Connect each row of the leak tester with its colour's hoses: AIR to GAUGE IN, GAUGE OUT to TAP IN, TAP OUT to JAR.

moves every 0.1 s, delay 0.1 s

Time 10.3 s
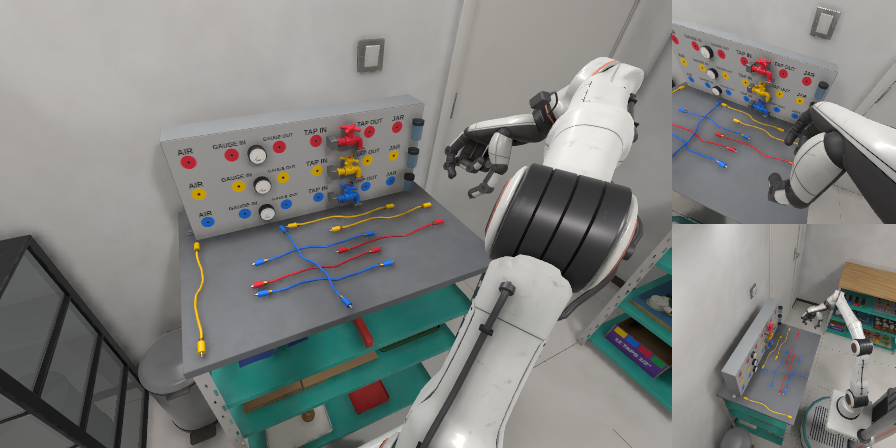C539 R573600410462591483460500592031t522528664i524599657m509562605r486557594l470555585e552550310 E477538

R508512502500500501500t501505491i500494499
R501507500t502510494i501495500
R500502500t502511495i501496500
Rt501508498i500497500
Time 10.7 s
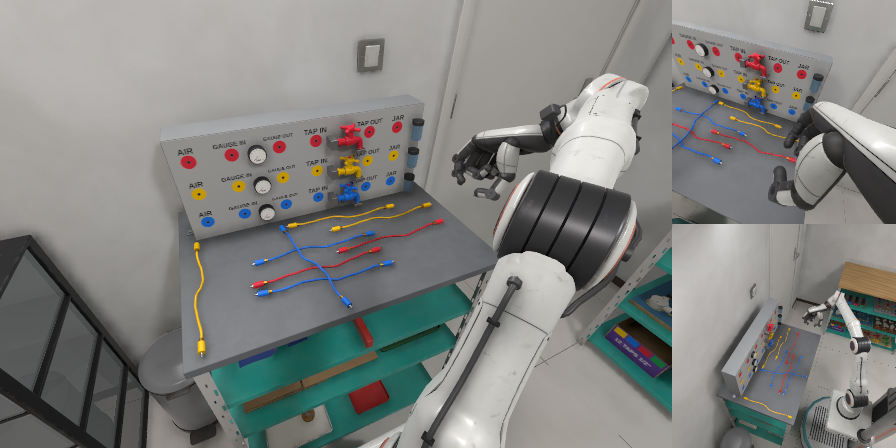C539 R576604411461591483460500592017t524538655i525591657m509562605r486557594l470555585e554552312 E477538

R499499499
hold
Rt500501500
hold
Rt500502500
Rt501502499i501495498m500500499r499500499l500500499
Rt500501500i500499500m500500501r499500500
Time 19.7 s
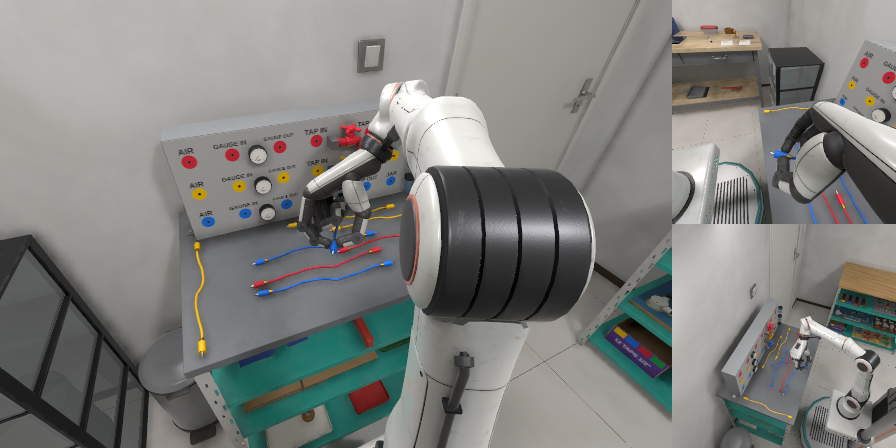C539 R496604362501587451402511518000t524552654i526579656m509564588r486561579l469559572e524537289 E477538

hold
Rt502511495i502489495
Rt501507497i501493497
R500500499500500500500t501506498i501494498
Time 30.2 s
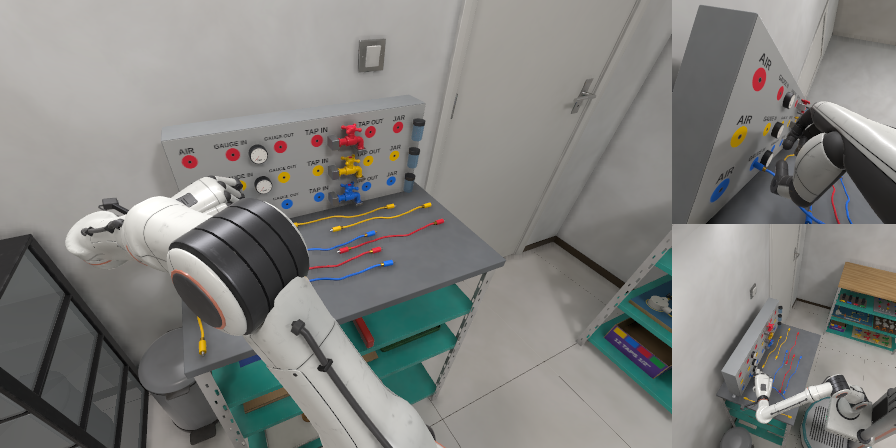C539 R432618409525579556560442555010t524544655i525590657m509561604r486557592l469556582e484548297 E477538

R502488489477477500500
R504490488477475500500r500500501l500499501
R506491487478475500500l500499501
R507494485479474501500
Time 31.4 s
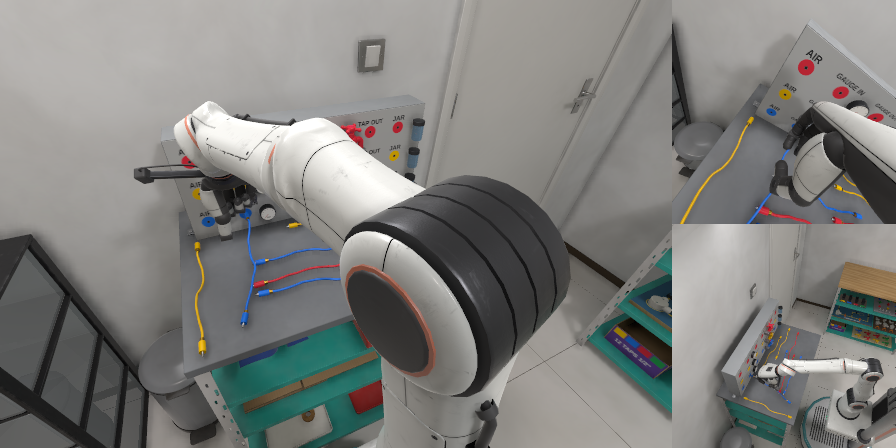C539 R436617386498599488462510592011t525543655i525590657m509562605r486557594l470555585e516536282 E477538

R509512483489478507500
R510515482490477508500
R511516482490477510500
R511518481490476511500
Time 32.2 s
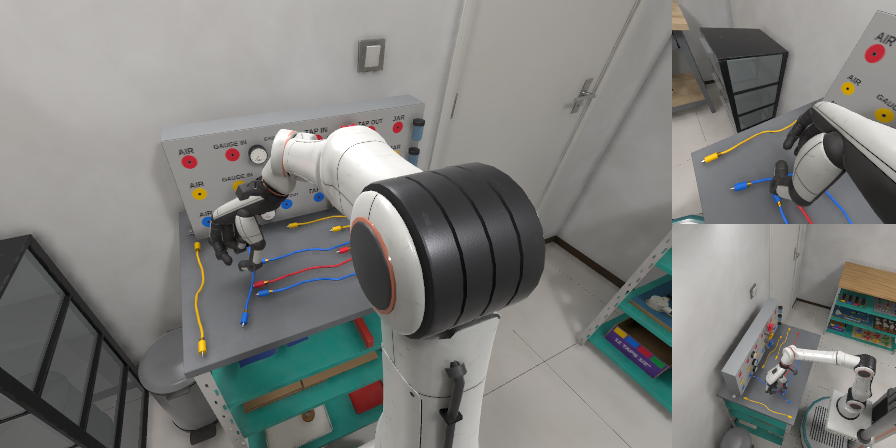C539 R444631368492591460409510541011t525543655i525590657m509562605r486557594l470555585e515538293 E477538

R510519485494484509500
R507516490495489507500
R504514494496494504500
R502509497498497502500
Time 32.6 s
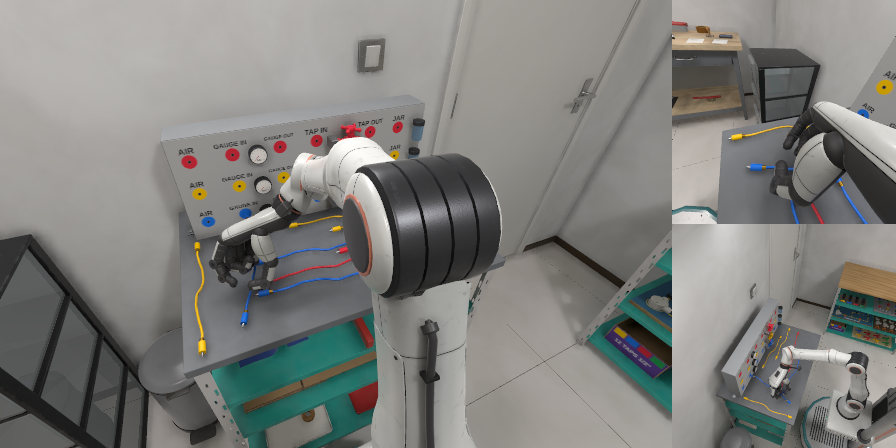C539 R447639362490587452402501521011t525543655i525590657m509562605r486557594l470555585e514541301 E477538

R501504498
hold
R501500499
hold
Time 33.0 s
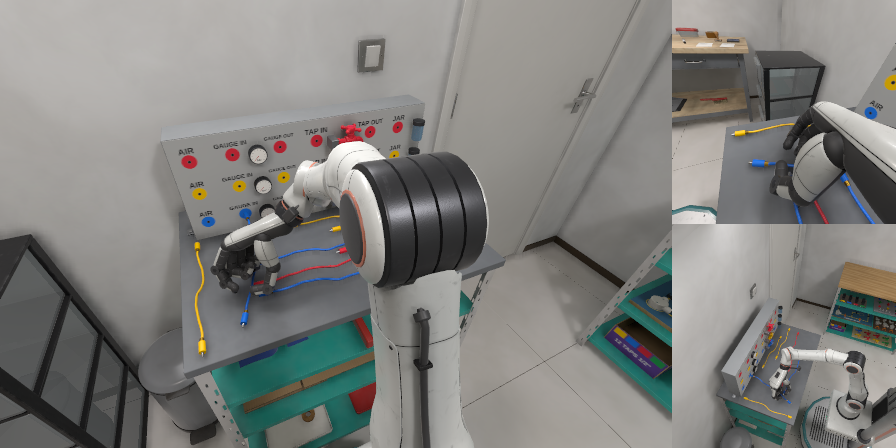C539 R447641362490587451402500519011t525543655i525590657m509562605r486557594l470555585e514541302 E477538

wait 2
R501503490500493500500
R501507480500486500500
R501510476501484500500
R502509478501485501500
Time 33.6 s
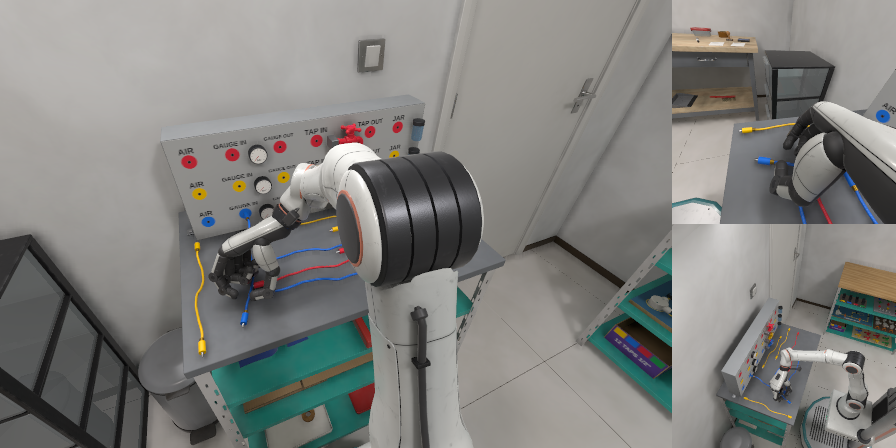C539 R448643356497587451400500506011t525543655i525590657m509562605r486557594l470555585e512541303 E477538

R501510485500491501500
R501511493499497500500
R501508497
R501504498
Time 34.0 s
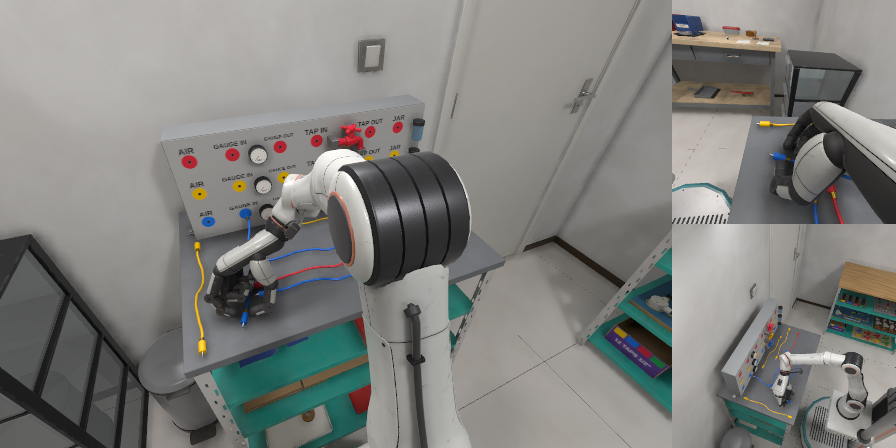C539 R449648351502587451400499495011t525543655i525590657m509562605r486557594l470555585e511542305 E477538

hold
R501500500
hold
hold
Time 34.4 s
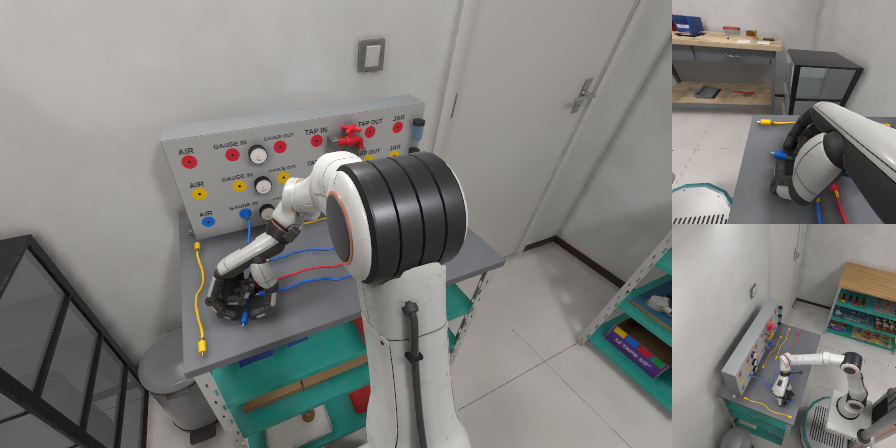C539 R449648351502587450400499495011t525543655i525590657m509562605r486557594l470555585e511542305 E477538

hold
hold
R501500499
R501501499
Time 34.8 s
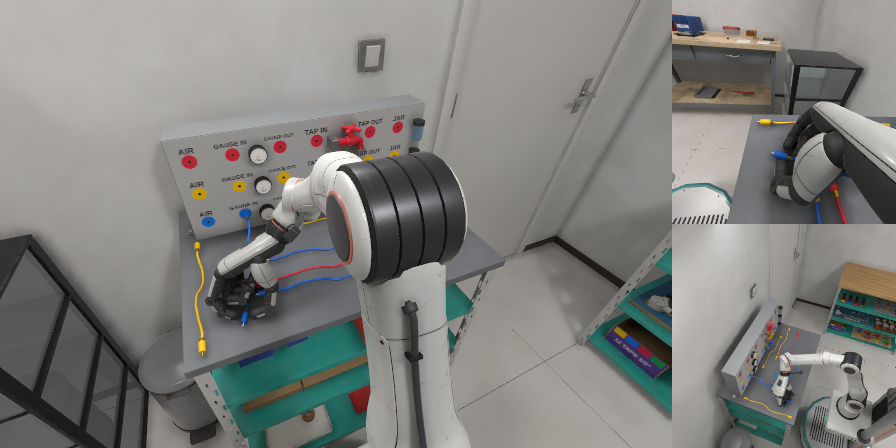C539 R449648351502587451400499495011t525543655i525590657m509562605r486557594l470555585e511542305 E477538

hold
R501502499
hold
Rl501500500
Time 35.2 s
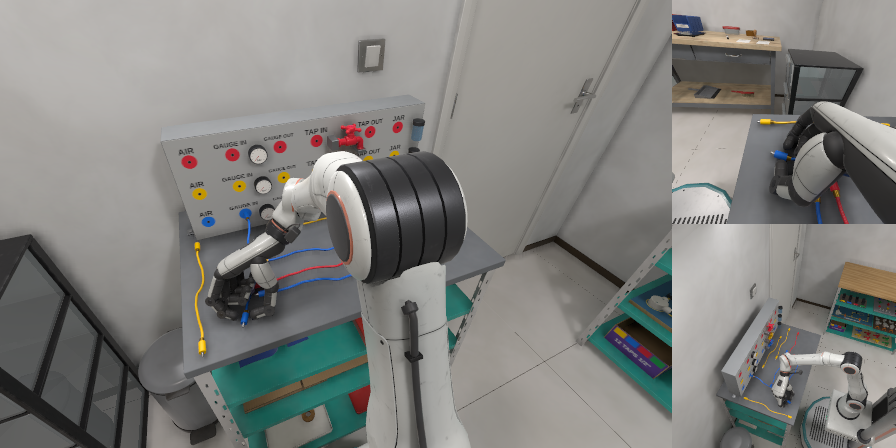C539 R449649351501587451400499495011t525543655i525590657m509562605r486557594l470555585e511542305 E477538

hold
hold
Rt499501500
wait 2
R501502499
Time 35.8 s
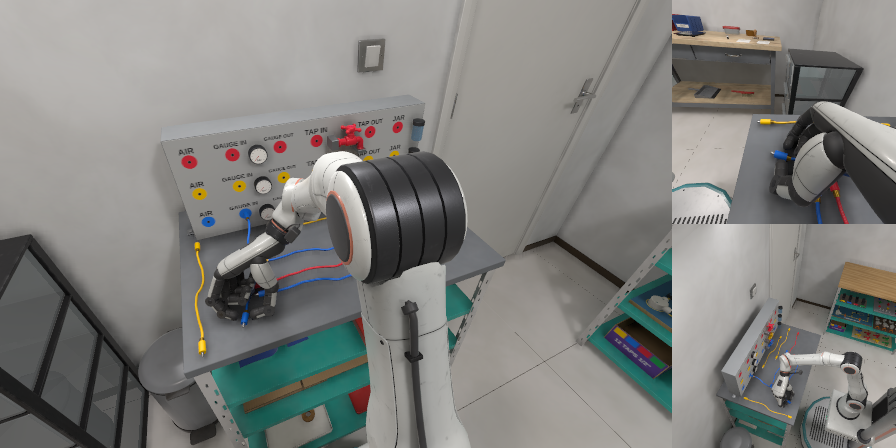C539 R449649351501587451400499495010t525544654i525590657m509562605r486557594l470555585e511542305 E477538

R501503499t500504500i501495500
hold
Ri500495500
Rt499502500i500495500
R500503499t499502501
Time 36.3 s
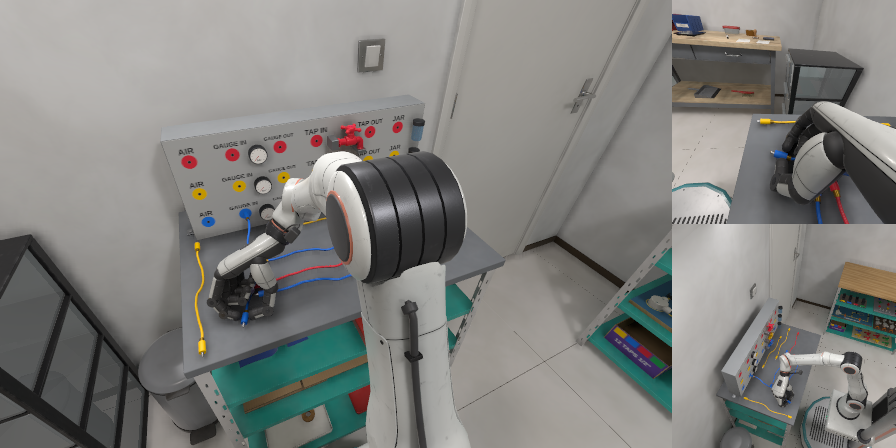C539 R449649351502587451400499495004t526547654i525584656m509562605r486557594l470555585e511542305 E477538

Rt499503501i501496501
Rt499503501i501496501
R501503499t498499500i500495500
Rt499504498i500496498m499500499r500500498l500500499
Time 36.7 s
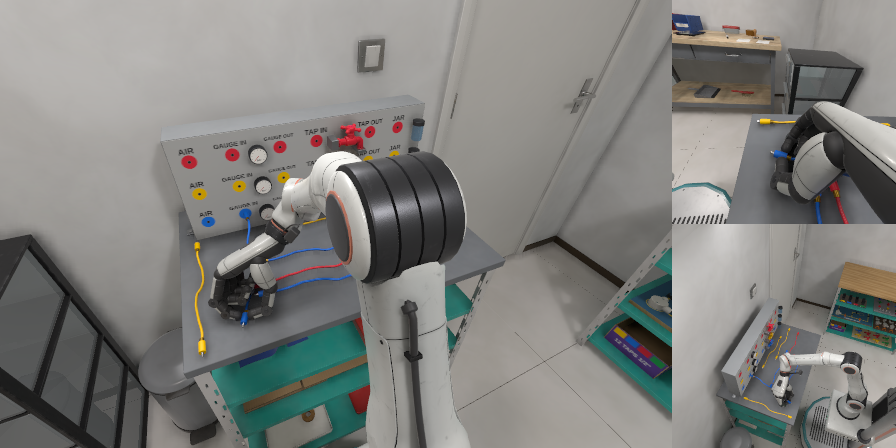C539 R448649351502587451400499495000t526549655i526580657m509562605r486557594l470555585e511542305 E477538

Rt499510496i501491495m500500496r500500496l500500496
Rt500515494i502488493m500499495r500500496l501500496
Rm500500495r500500496l501501496
Rm500500495r500500496l501501496
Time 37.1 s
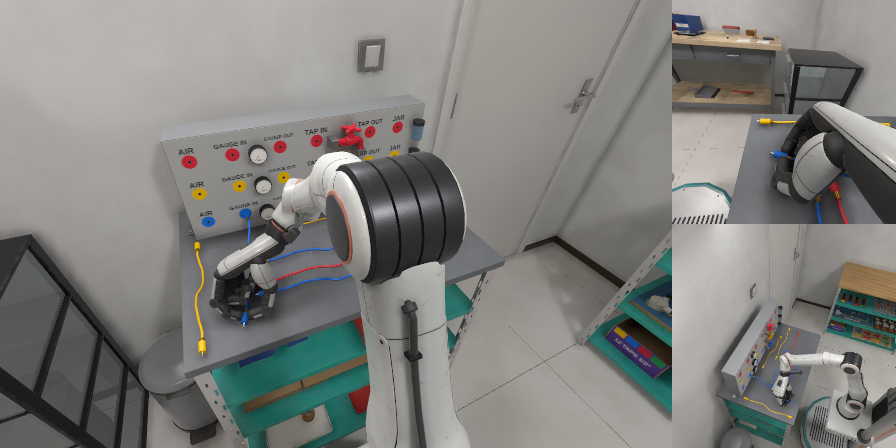C539 R448649351502587451400499495000t526550654i526578656m509561601r486557590l470555581e511542305 E477538

Rm500500496r500500496
Rm500500496r500501496l500501497
Rm500500496r500501496l500501497
Rm500500496r499501496l500501497
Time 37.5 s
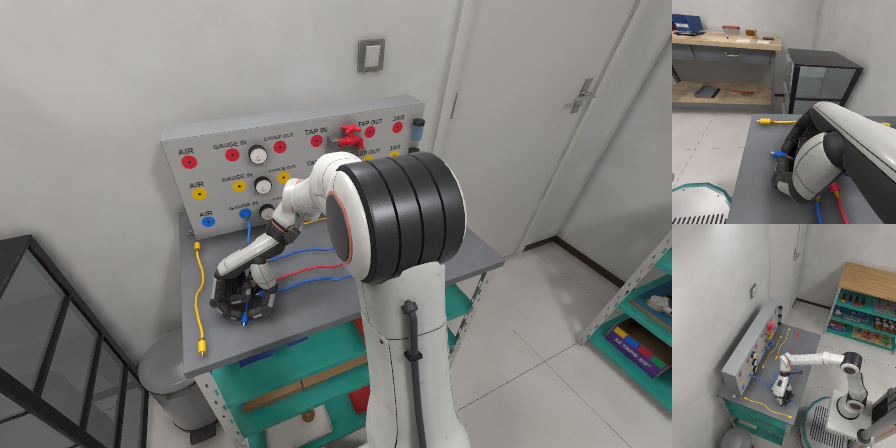C539 R448649351502587451400499495000t526550654i526578656m509562595r486557585l470557576e511542305 E477538

R498497499500503500500m500500496r499501496l500501497
R494486500501507501500
R489477500502513502500m500502498r500502498l500501498
R484474502503519501500
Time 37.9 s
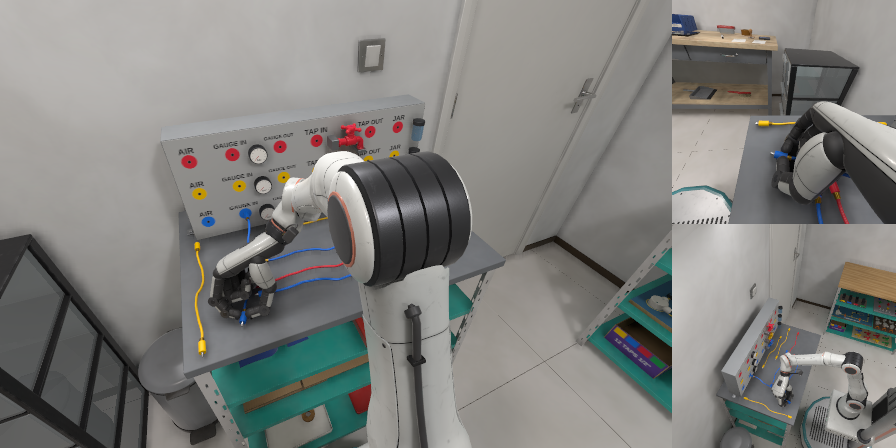C539 R446645351497587451400499503000t525551654i526578656m509562591r486558581l469558573e513540300 E477538

R480476503503523501500t501512495i502489495m500502498r500502499l500501499
R477479505503525501500t502513494i503488494r499502499
R475483507504526500500
R473488509505525498500
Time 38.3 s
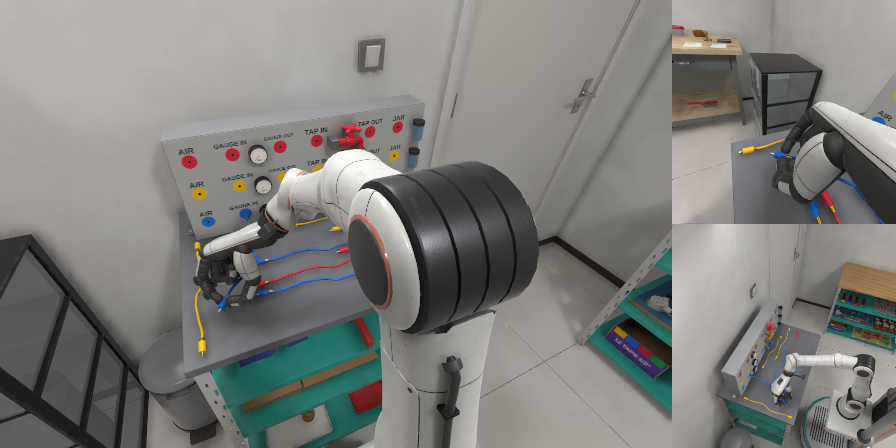C539 R436636354482589458407498536000t525551654i528578656m509564589r486561579l469560572e517536286 E477538

R471491510505525497500
R472493511505525497500
R475494510505523498500
R479494510505520498500
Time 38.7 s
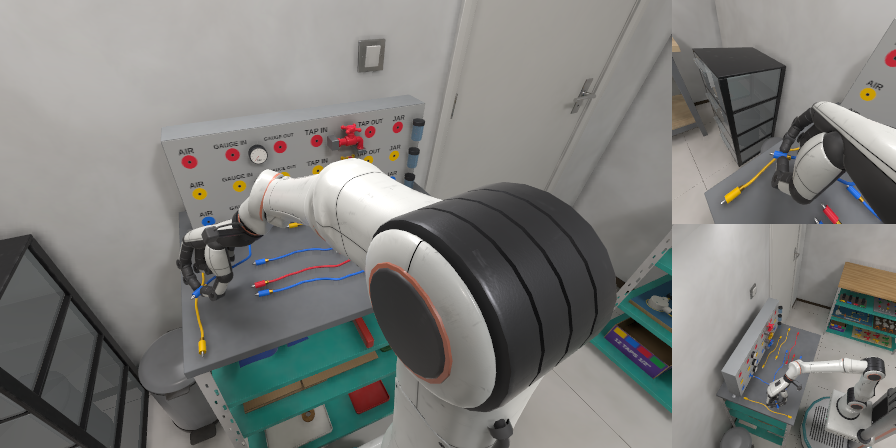C539 R424633359474592471425500567000t525550654i529578656m509564589r485561579l469560572e519535277 E477538

R483495510504518498500
R486495510503517499500
R490496509503515500500
R492496510502514500500
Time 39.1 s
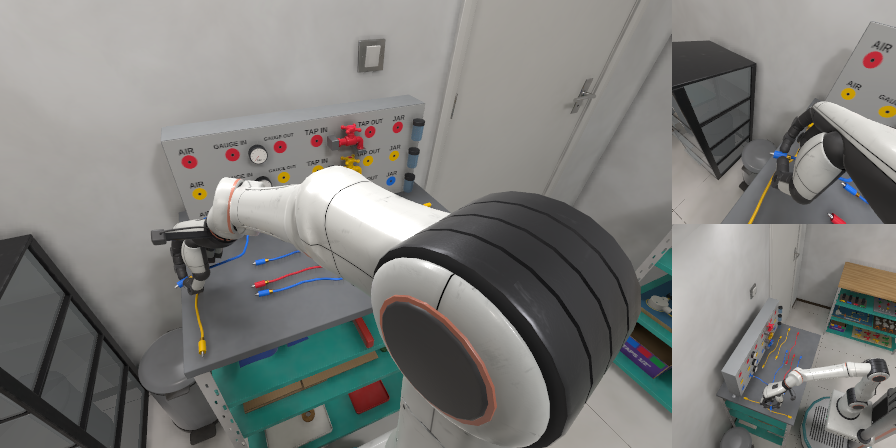C539 R417632364470594482445499584000t525550654i529578656m509564589r485561579l469560572e519535276 E477538

R494497510502513500500
R495497511502513500500
R496498511501513500500
R497498512501513500500
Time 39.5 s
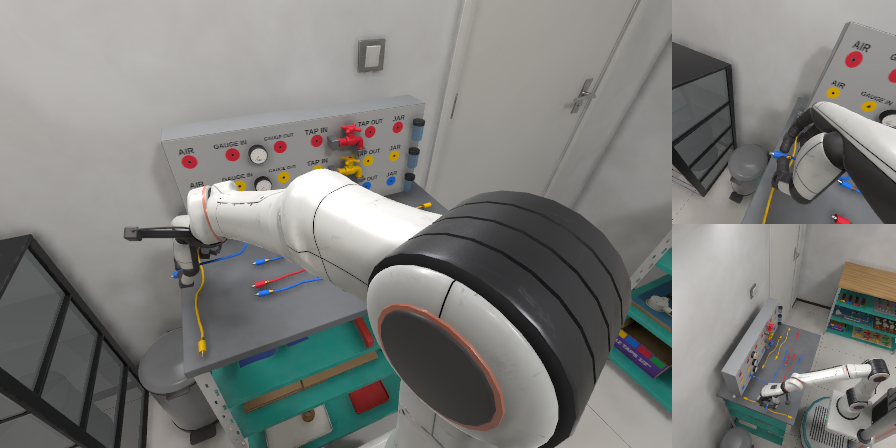C539 R414631369467594489463497593000t525550654i529578656m509564589r485561579l469560572e518535277 E477538

R497498512501513500500t503514494i500489494
R496499512502514501500
R496501512502515501500
R497501512502517501500
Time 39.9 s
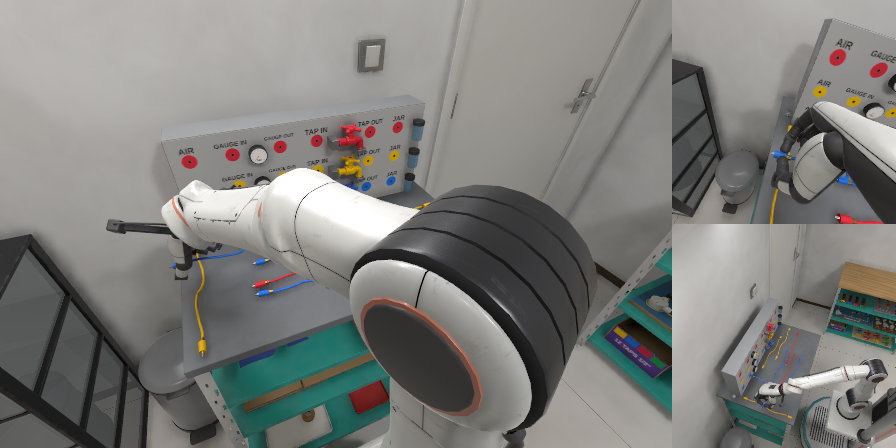C539 R411631374465594497482496598000t526551654i527578656m509564589r485561579l469560572e515536279 E477538

R496500514503519501500
R496502516503522502500
R497502518504524502500
R498501519506525502500
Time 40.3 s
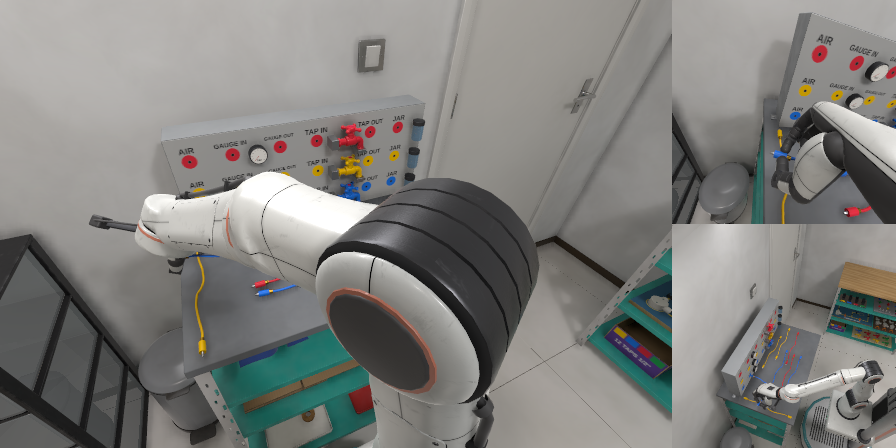C539 R409632381464593510511493599000t526551654i527578656m509564589r485561579l469560572e508537283 E477538

R499500520506525502500
R501501520506525501500
R503503519505526500500
R504505519504526499500
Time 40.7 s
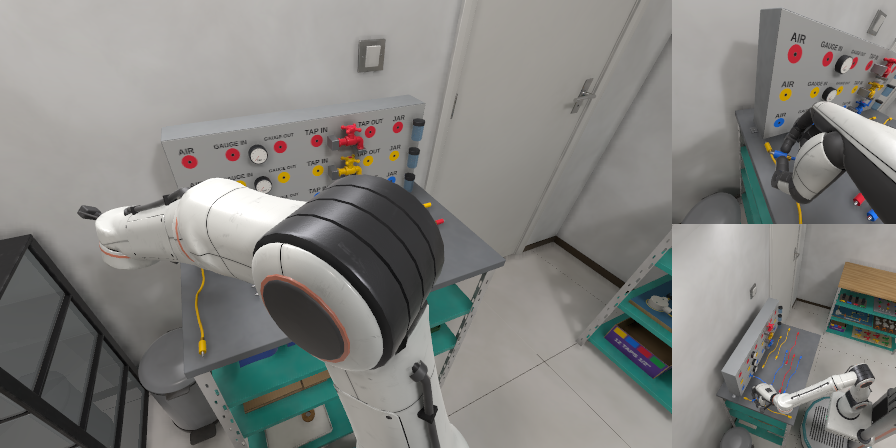C539 R409632391470590530546486588000t526551654i527578656m509564589r485561579l469560572e496541289 E477538

R506506520504526497500
R507507520505525495500
R507508519506523493500
R507507518507521492500
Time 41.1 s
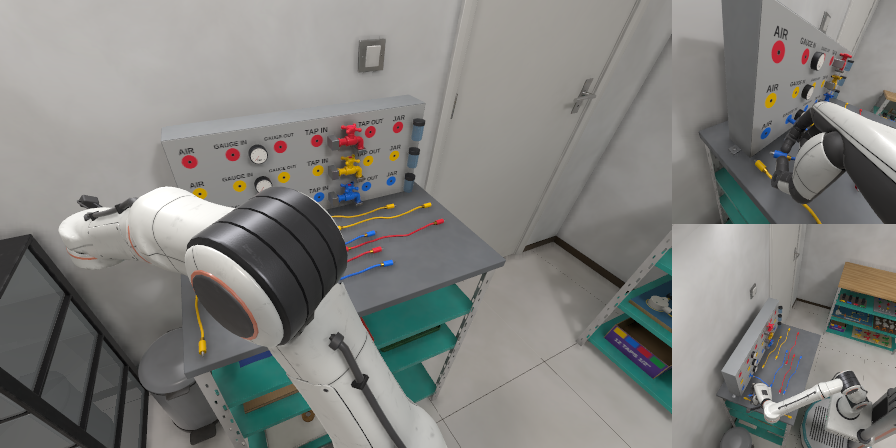C539 R412634400489589545574477564000t526551654i527578656m509564589r485561579l469560572e479551298 E477538

R507506516507518492500
R506506513507514492500
R505505509506510493500
R504504505504507495500
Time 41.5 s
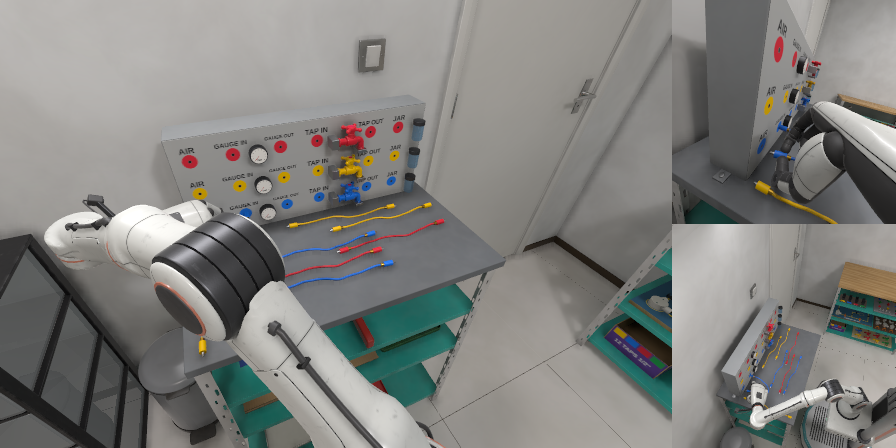C539 R415636408510583554583463542000t526551654i527578656m509564589r485561579l469560572e467563305 E477538

R503503502502505497500
hold
R502500500
hold
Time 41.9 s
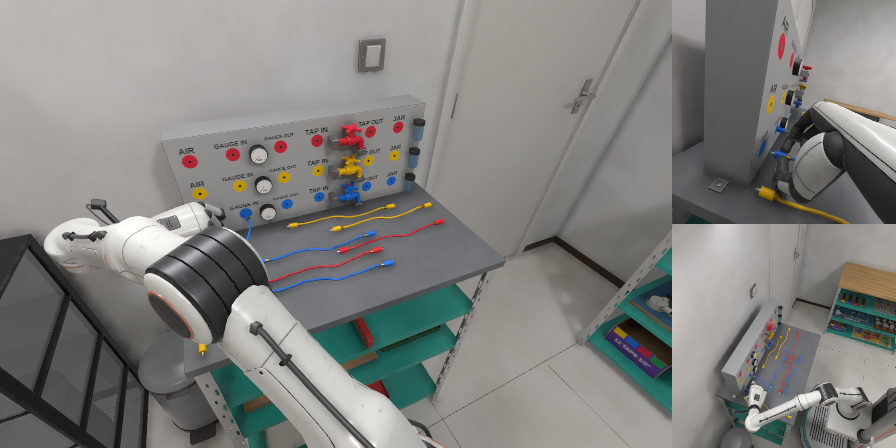C539 R416637409517581556584458536000t526551654i527578656m509564589r485561579l469560572e465567307 E477538

hold
hold
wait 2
R500499505501501500500t504520489i503483490m500500501l501499501
R498498509501502500500t504526485i504478486
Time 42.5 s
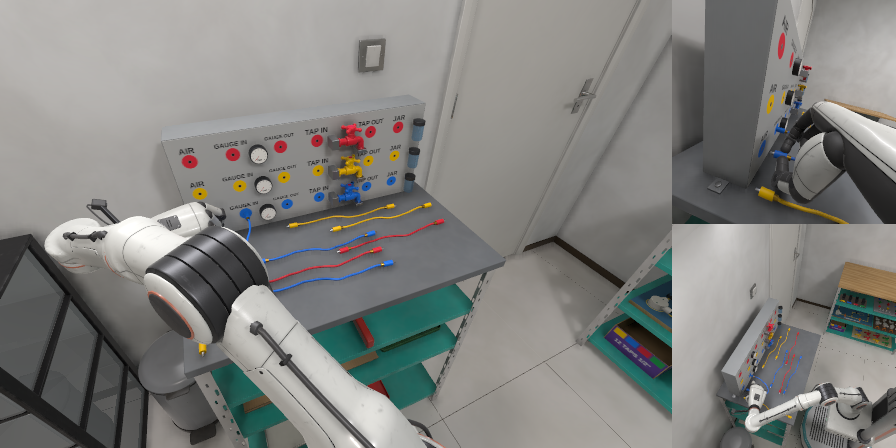C539 R416637409517581556584458536000t526551654i527578656m509564589r485561579l469560572e464567307 E477538

R498499509500502500500t505526485
R499499506t504527485i505476486
R500499504l500501500
R499498503t504524487i504479488m500500499r500501499l500501499
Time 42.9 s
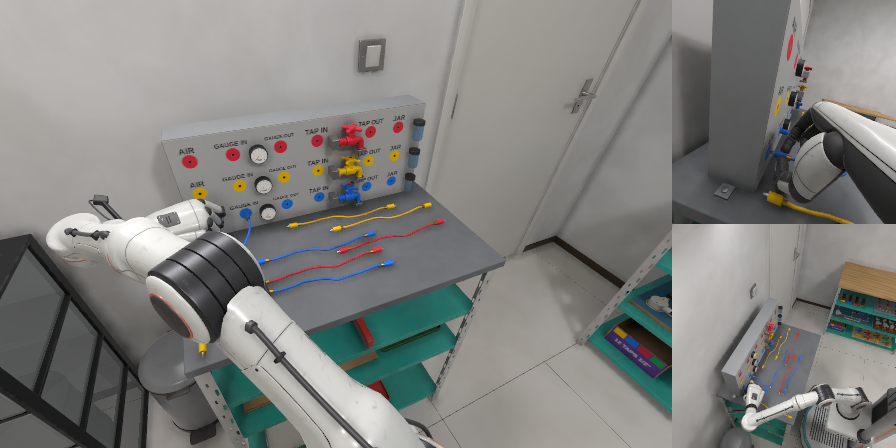C539 R415637413518581556584458534000t526551654i526578656m509564589r485561580l469559572e463571309 E477538

R500499503t503520489i503483490m500501497r500501497l500501498
R500499503501501500500t503515492i502487493r500501497l500501498
R499499502501502500500t503517491i502485491m500500499r500500499l501500500
R497500501501503501500t504520489i502482489m500499501r500500501
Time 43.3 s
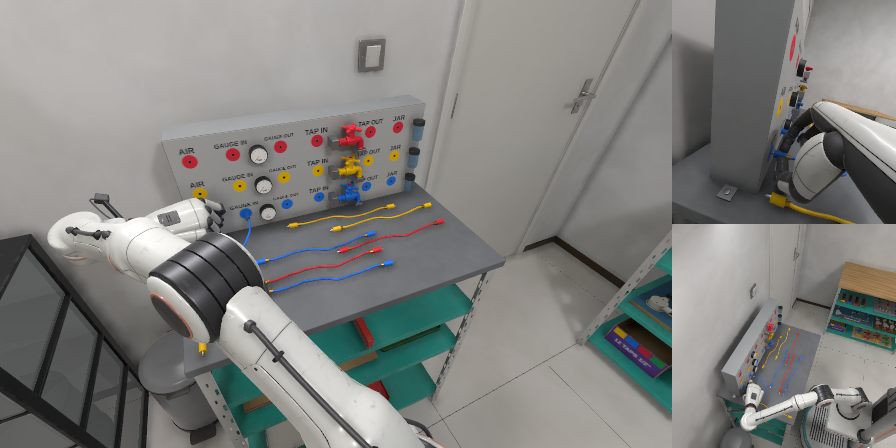C539 R415637414519581556585458532000t526551655i527578657m509565587r486562577l468561570e461573310 E477538

R499500502502503501500t504522488i503480488
Rt504525486i502477485m500500501l501499501
R500499502501501500500t505527484i505476484m500500501
hold
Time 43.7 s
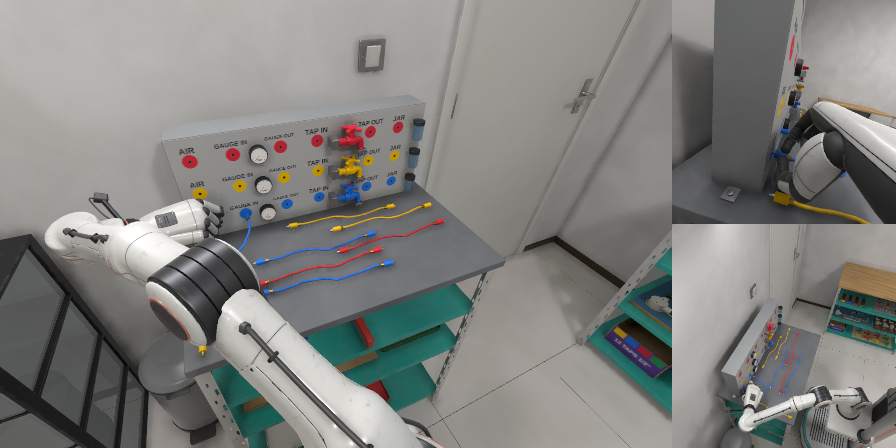C539 R414638414520580557586458529000t525551654i526578657m509564588r486562579l469560571e460575311 E477538

Ri505476485
hold
hold
R501497503498497499500
R501496505497494499500
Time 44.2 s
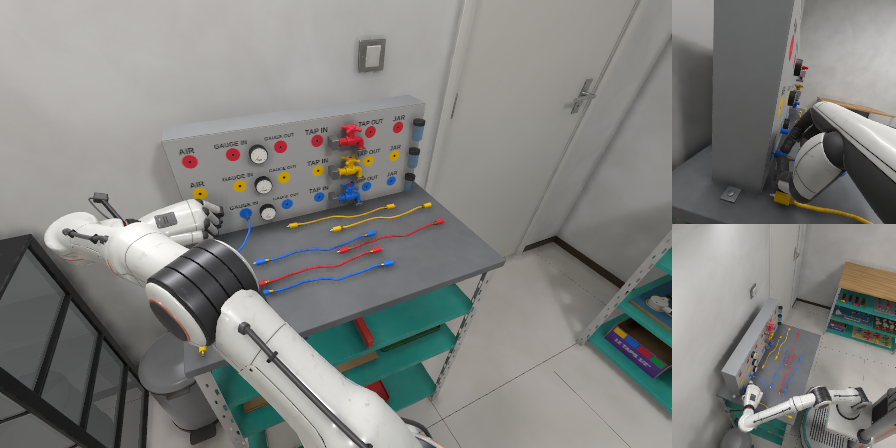C539 R414638414520580557586458529000t525552654i526578657m509564589r486562579l469559572e460574311 E477538

R500496507
R498498507500500500500
R497499508501502500500
R497500509502502501500t504526485i505475483
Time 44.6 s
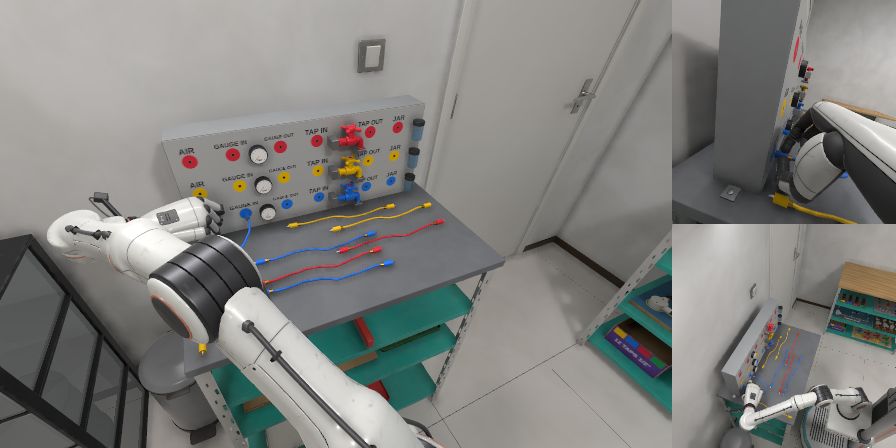C539 R414637415519581556585458532000t524552654i526578657m509564589r486562579l469559572e460575312 E477538

R499500508500499500500
R500498507498495499500
R500498507498495499500
hold
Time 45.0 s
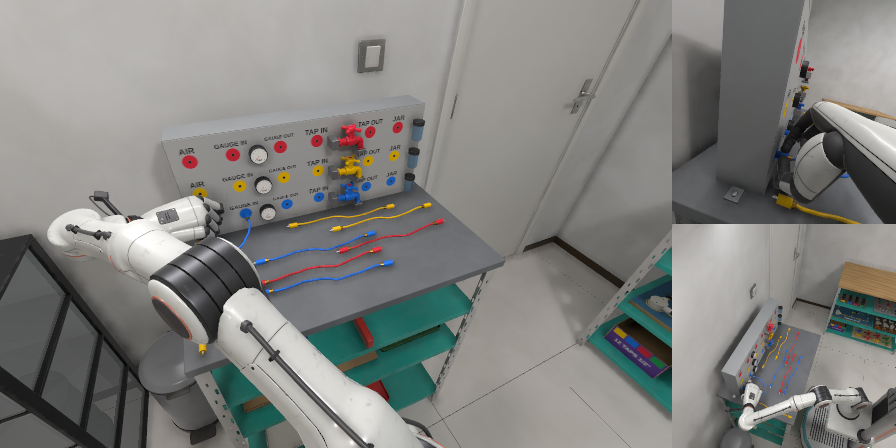C539 R413637416517581556584458535000t523552654i526578657m509564589r486562579l469559572e461573311 E477538

hold
R501500502500500500500t504522488i504478486
R503500499500501500500t502510496i502490495
R503500499500501500500t500499500i499500500
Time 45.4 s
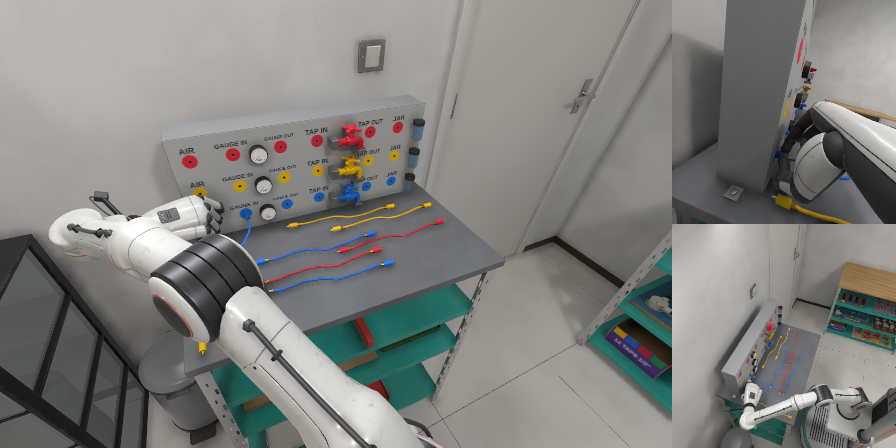C539 R413637416517581556584458535000t523552654i527578657m509564589r486562579l469559572e462573311 E477538

Ri499501500
Rt499499500i499502500
Rt500499500i500503500
Rt500497500i500504500
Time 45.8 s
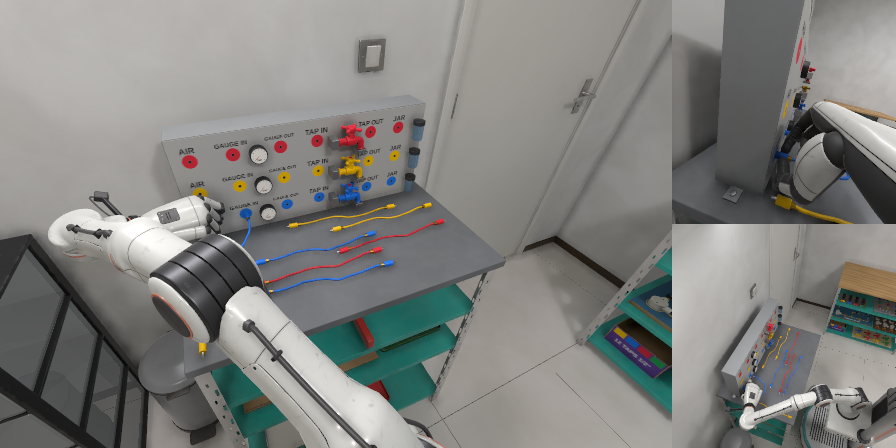C539 R414637415518581556584458534002t523549654i526581657m509564589r486562579l469559572e462573311 E477538

hold
Rt500497500
R501498498t500499500
R500493494t500501500i500501500m500499503r500499502l500499502
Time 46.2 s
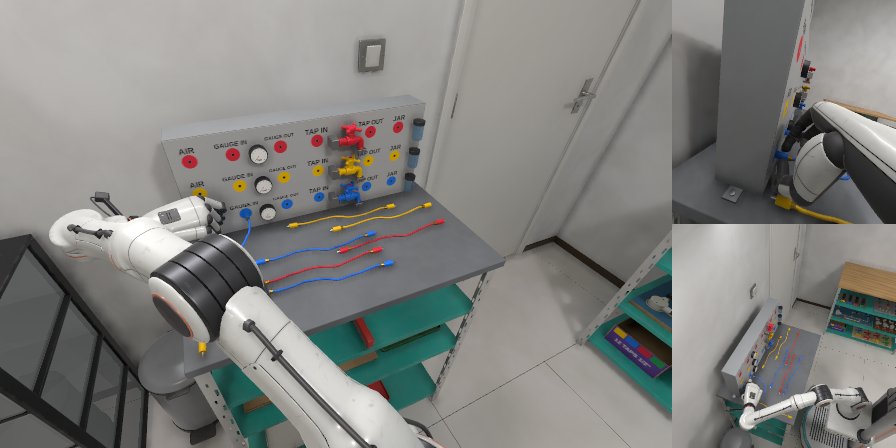C539 R414637415518581556584458534006t523546654i526583657m509564589r486562579l469559572e462573311 E477538

R499487490t501502500m500499508l501496504
R499476483t501502500m500499508r501497508l500499506
R499468479t501499500i499503500m499500509r500498505l502497506
R501459485t501496500i499505499m499500508r500498509l501499507
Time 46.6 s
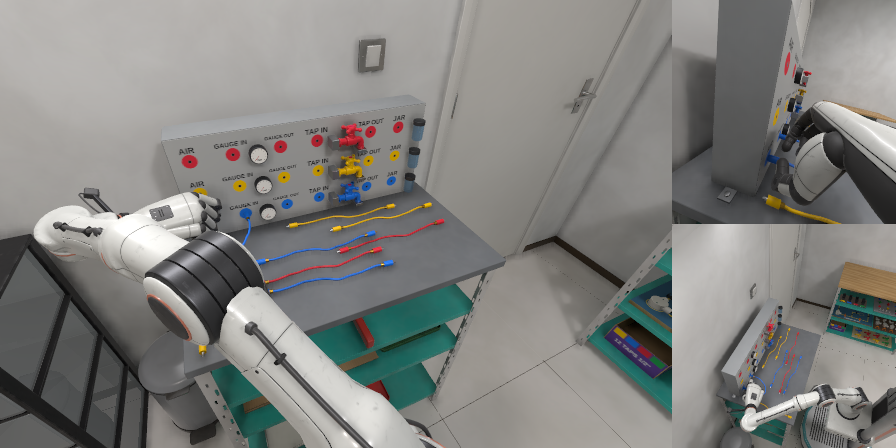C539 R413628409518581556584458534005t524548654i526585657m509563598r486558586l469556578e464567306 E477538

R502459495t500496500m500498506r499499507l501499506
R502473500m500499504r500499506
R501491500i500501500l500500502
hold
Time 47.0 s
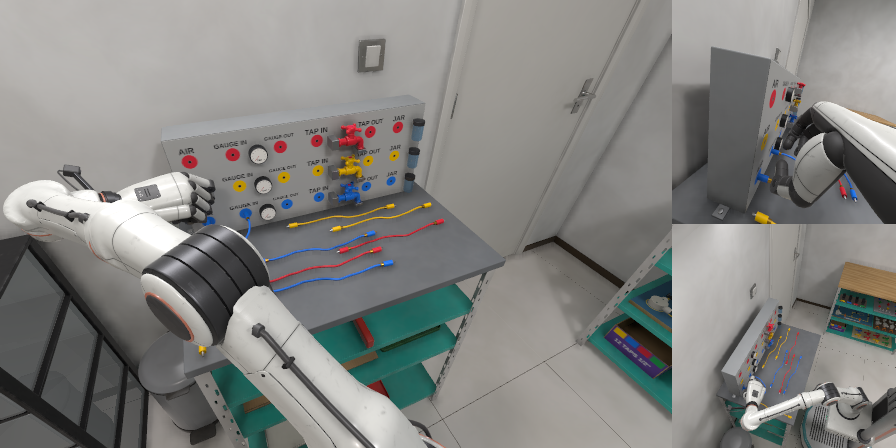C539 R413617408518581555584458535010t524544654i525589656m509561605r486557593l470555584e466565305 E477538

hold
B499499500
B494492500
Rm500500501 B487480500
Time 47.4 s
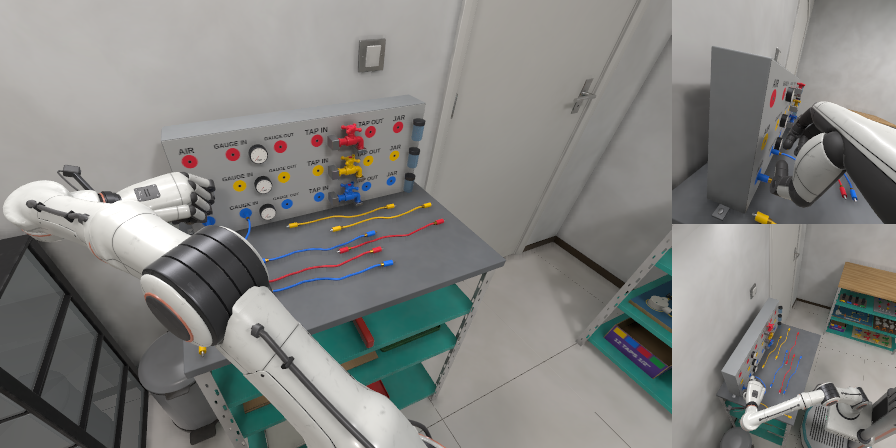C539 R413617408518581556584458534011t524543654i525590656m509561605r486557593l469555584e466565305 E477538

B480470500
B479469500
B484477500
hold
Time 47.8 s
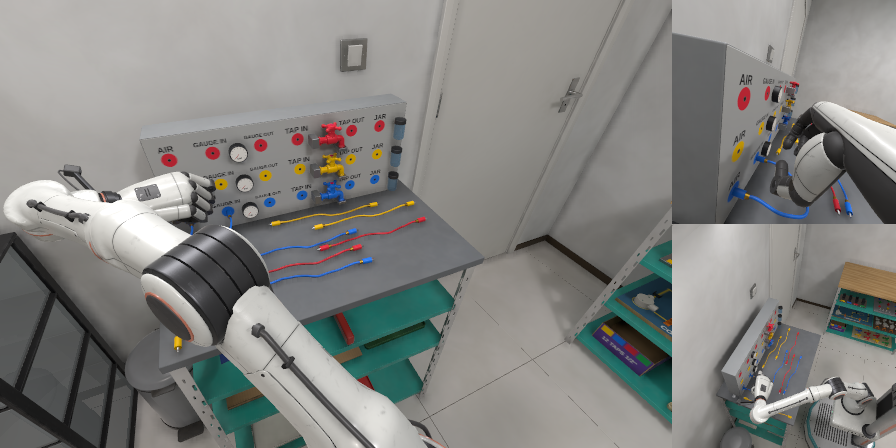C539 R413617408518581556584458534011t524543654i525590656m509561605r486557593l469555584e465565305 E477538

hold
hold
hold
hold
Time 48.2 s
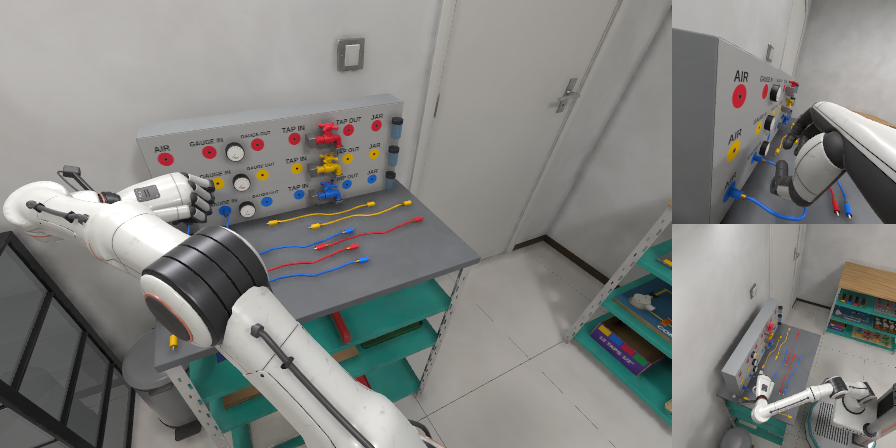C539 R413617408518581556584458534011t524543654i525590656m509561605r486557593l469555584e465565305 E477538

hold
hold
R503499501
R512500506496497503500
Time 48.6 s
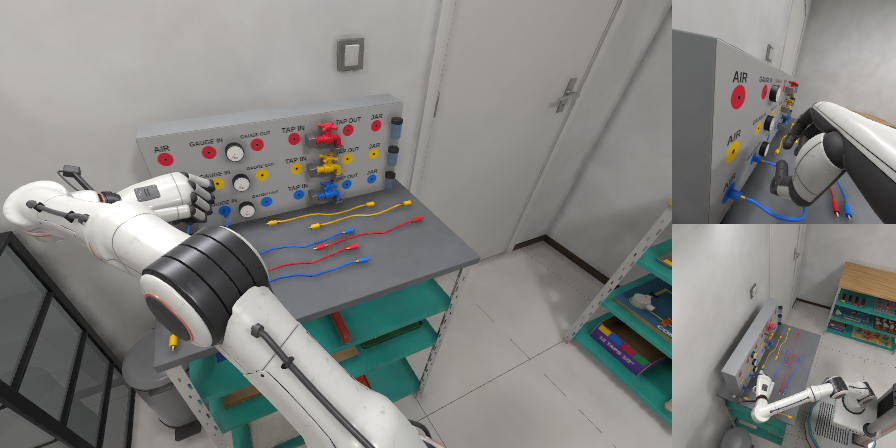C539 R413617408518581556584458534011t524543654i525590656m509561605r486557593l469555584e466565305 E477538

R523503513492493506500
R537506521487489509500
R546511525483487512500
R555511527481485513500
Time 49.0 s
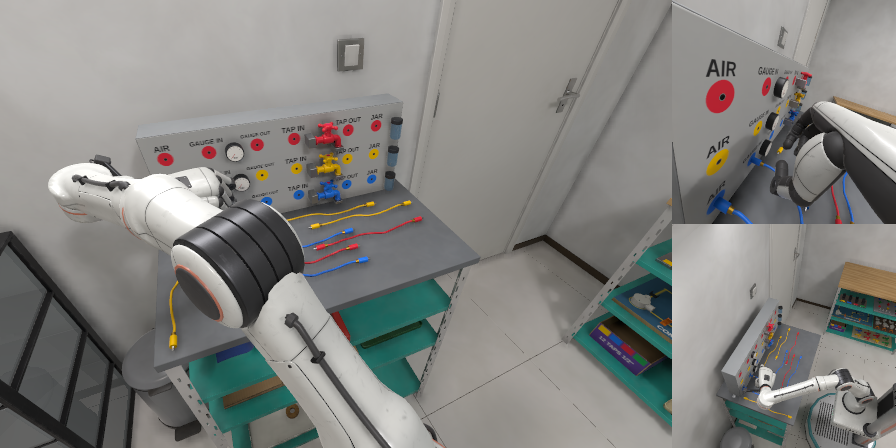C539 R426622416501591541582475552011t524543654i525590656m509561606r486557593l469555584e481553305 E477538

R559511526481484512500
R561513520483486509500
R562516514485489506500
R562515510488490505500
